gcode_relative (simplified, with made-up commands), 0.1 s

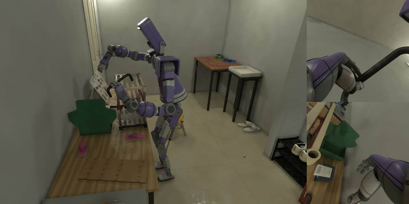R 518 -301 426, 29 -19 -94, 57 82 0, 70, tips 15 4 124, 21 90 125, 4 90 125, -12 90 122. L 449 225 455, 51 -86 9, -22 -23 -95, 14, tips 16 -31 124, 22 -61 125, 3 -60 125, -12 -59 122. Base. Camera 481 1589 955, -21 -88 -43, -97 24 -1

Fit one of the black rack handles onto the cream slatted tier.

T1 G91 G1 X0.0 Y0.0 Z0.0 A0.0 B0.0 C0.0 S70.0
T2 G91 G1 X-10.1 Y-9.5 Z4.6 A0.4 B-2.2 C-3.5 S0.0
T2 M100 (ring) 0.7 1.2 -1.0
